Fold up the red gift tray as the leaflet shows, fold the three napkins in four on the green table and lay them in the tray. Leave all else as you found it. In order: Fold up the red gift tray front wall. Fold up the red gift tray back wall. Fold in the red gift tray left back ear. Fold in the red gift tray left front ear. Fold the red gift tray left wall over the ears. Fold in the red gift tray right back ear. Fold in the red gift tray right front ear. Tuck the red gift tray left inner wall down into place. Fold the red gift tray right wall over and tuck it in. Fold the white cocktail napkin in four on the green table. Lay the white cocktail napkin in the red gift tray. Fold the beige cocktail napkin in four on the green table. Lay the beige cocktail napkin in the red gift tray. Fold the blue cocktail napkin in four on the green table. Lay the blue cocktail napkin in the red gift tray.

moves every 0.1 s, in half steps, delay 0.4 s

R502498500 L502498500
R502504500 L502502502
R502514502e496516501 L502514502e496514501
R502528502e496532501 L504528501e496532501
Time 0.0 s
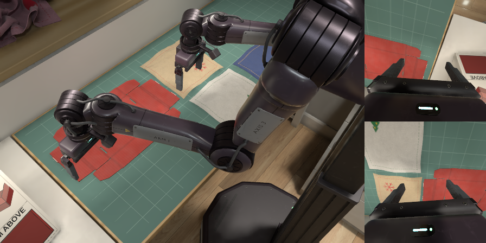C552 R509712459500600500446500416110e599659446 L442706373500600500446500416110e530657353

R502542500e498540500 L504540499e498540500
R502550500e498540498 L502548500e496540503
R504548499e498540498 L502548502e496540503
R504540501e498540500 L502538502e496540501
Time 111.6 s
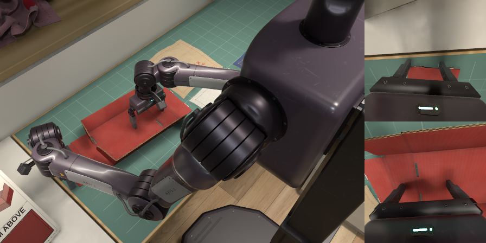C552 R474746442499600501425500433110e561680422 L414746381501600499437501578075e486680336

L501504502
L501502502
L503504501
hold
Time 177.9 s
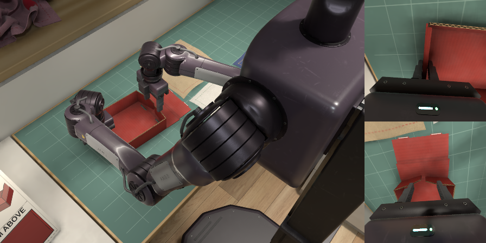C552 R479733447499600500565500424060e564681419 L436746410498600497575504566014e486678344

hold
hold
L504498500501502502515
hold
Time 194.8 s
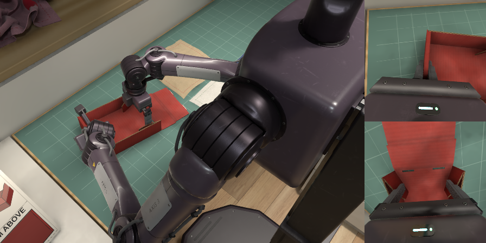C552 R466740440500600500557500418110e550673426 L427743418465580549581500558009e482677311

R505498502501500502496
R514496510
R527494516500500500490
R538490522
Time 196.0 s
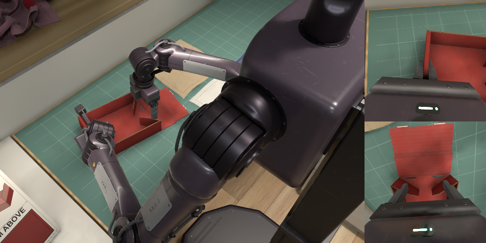C552 R473735445499600500559500420092e556677424 L427743418465580549581500558009e482677311

Re481474537
R502498499e482472538
Re485470540
Re487470539
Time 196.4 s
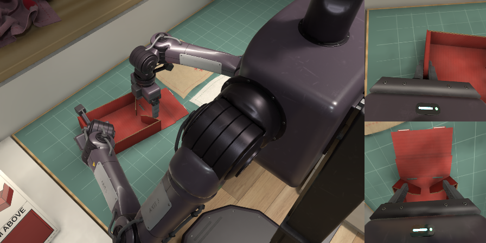C552 R473735445500600500559500420092e552672431 L427743418465580549581500558009e482677311

Re488470538
Re490470536
Re488468532
Re488466530
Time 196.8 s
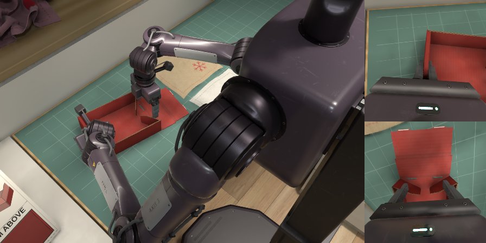C552 R473735445500600500559500420092e549666440 L427743418465580549581500558009e482677311

Re487466528
Re486466526
Re486466524
Re485464523
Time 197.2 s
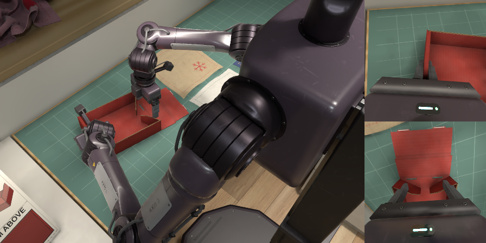C552 R473735445500600500559500420092e548660447 L427743418465580549581500558009e482676311

Re483462519
Re483460517
Re484462514
R504498499e483460513
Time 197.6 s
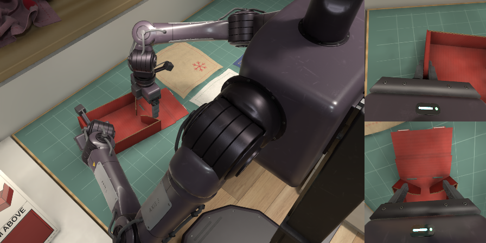C552 R473735445500600500559500420092e545652453 L427743418465580549581500558009e482677311

Re482460509
Re479458506
Re480460503
R508492504500496500489e488462507
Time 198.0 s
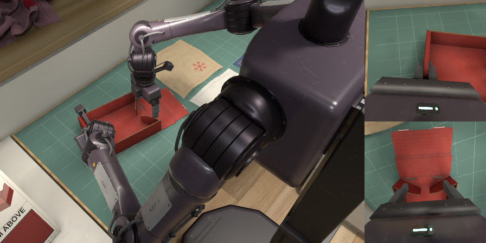C552 R473735445500600500559500419092e543644457 L427743418465580549581500558009e482677311

R522478513500490500500e506468521
R534468522500486500476
R537466525500480500500
R534468524500476500469
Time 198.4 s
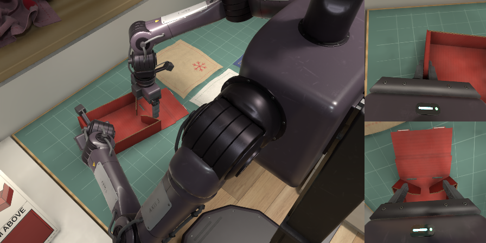C552 R474735445500600500559500419092e540637459 L427743418465580549581500558009e482677311

R525476516500476500500
R517484511500482500500
hold
hold
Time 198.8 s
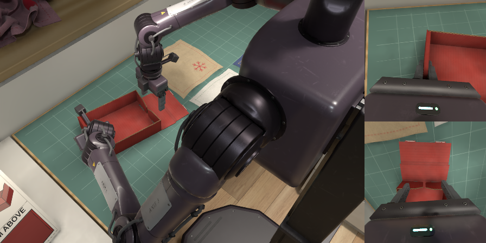C552 R479729449500600500568500426077e545630466 L427743418465580549581500558009e482676311

hold
R508492504498492501497 L501500496502500499500
R514486510495486504492 L500496494504500499500
R520480514494480507500 L500494489504498499500
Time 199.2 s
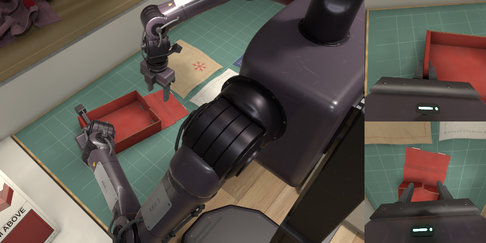C552 R483725452500600500577500436060e548627469 L427743418465580549581500558009e482676311

R525478516493472509487 L501494487503496497500
R528478518493470509500 L503496486502496495500e508504497
R526480518493472509489 L505496485503496497500e509504495
R526484518491472512500 L508496482501496497500e509502490
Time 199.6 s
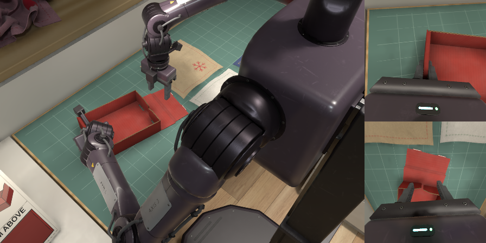C552 R484724453499600499580500440060e551626471 L426743417466580550581499558009e482676311

R523486517492472514496 L511498479501494497500
R521488516494472513500 L514498480503494497500
R520490514494474513495 L516498479503494497500
R519494510492474514500 L515498477501494497500
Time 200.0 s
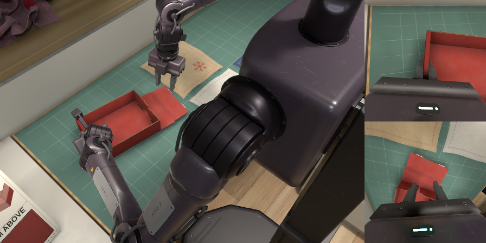C552 R489720457493599492591503459043e561623478 L427742414466580550580495560009e483677308

R517496511492474514496e529494509 L516498479502494499500
R517500511492476514500e528494507 L516498479504494499500
R517502511493476515496 L516498479503494497500
R519504510494476517500 L514498480503496497500
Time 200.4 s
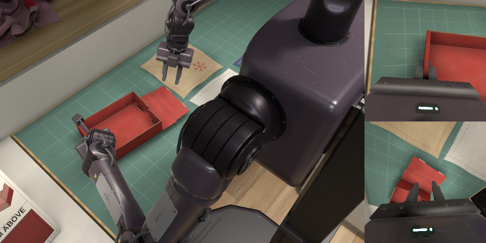C552 R494717461485597484597512481034e574621482 L430742409466580550576493564009e487676302

R517506511494478519496 L512498481503496497500
R516510509493478522500 L512498481503496497500
R514510508493478522497 L513500483505496496500
R512512509493478522500 L513500483504496494500
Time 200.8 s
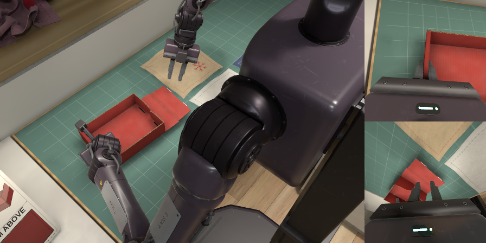C552 R497717463479595476598521497026e580620484 L433742405465579550573491567009e489676299

R511514507494478524496 L511498483504496494500
R510514505494478524500 L513498483505496496500
R510514503494480524496 L513498483505496496500
R507514502496480523500 L512500481505496496500e515500488
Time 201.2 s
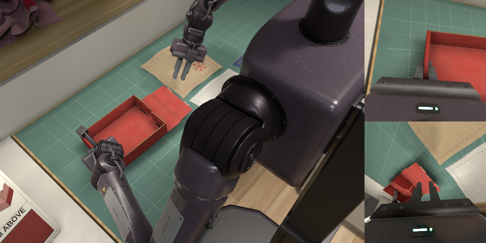C552 R500719466468588465591539514019e589622484 L435742401465579551571486569009e491674293

R504518501496480523500 L513500483507498495500
R501518497498482524500 L515500482507498495500
R501520496498482524497 L513498483504496494500
R498522494498482524500 L510498486504496494500
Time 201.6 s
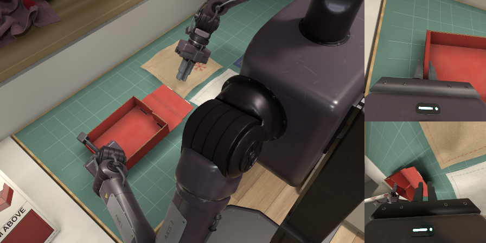C552 R502722467461581456581553525011e593624484 L438742397466578552568482571009e493673290

R495526493499484526495 L507500491
R494530489500484528500 L505500496502500499500
R494530489499484526500 L503500497502500499500
R495526491499488522500
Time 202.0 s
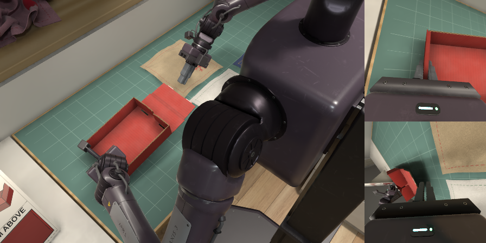C552 R502727467454572448565567535005e593628483 L440742394468578555566477572009e496672287

R495518491499492515500
R496508495
R499500498501500502500
L502498499
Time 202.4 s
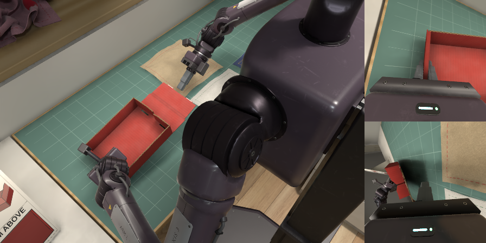C552 R501734465448561441545579542000e590635481 L441742393469577556565474572009e497672286

hold
R502500499
hold
R498500494
